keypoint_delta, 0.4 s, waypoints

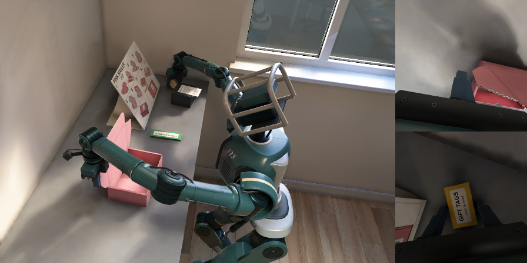R -36 1161 1820, -16 95 27, 88 2 47, 62. L -268 1001 882, 0 100 0, 19 0 98, 0. Base. Camera 2031, 6 64 77, 100 -9 0

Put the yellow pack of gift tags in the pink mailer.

R500504501514501509484500493 L500501500 B500500500
